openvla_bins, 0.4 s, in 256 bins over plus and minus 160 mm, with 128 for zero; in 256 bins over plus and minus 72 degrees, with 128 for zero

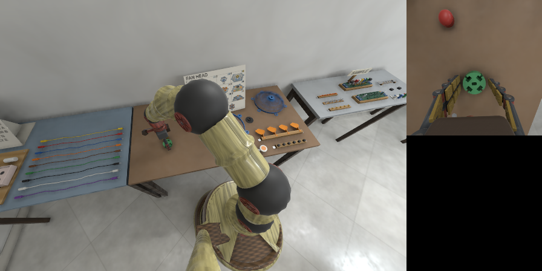R -231 45 862, -1 51 86, 40 79 -47, 74. Base. Camera 791, 0 -51 -86

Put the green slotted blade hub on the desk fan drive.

128 128 128 128 128 128 97 128 128 128
